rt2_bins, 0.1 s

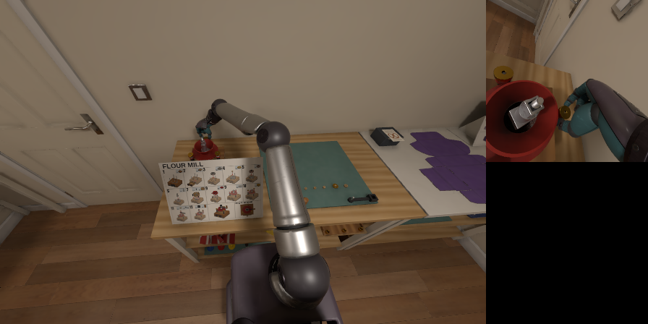R 722 304 158, 0 -1 -100, 49 87 0, 16, tips 15 25 125, 15 67 126, 7 45 70, -10 42 62, -21 41 56. Base. Camera 21 149 759, 65 -5 -76, -8 -100 0

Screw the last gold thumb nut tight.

0 128 128 128 128 128 128 206 124 129 128 132 127 128 128 128 128 128 128 128 128 128 128 128 128 128
